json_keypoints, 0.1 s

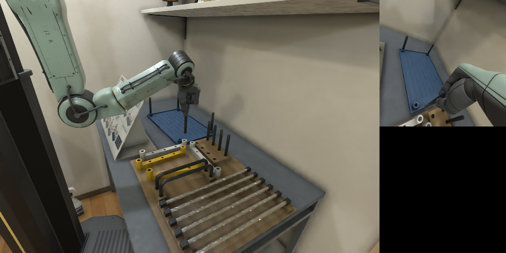R 462 210 191, 3 6 -100, 41 91 7, 0, tips 20 41 148, 22 68 150, 8 54 76, -14 52 68. Base. Camera 365 -568 524, 13 88 -46, 99 -12 5
{"arm": {"points": [457.9, 202.6, 310.7, 457.8, 200.3, 190.3, 466.1, 218.7, 191.6], "thumb": [19.6, 41.4, 148.4], "index": [21.7, 67.5, 150.4], "middle": [8.3, 53.9, 76.1], "ring": [-13.9, 51.6, 67.5]}, "base": [0.0, 0.0, 0.000]}

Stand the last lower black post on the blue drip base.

{"arm": {"points": [446.0, 216.1, 297.6, 445.3, 213.5, 177.2, 450.7, 232.7, 178.5], "thumb": [20.5, 54.3, 144.8], "index": [23.6, 54.0, 145.6], "middle": [8.2, 53.0, 76.6], "ring": [-13.9, 50.7, 68.0]}, "base": [0.1, 0.0, 0.000]}
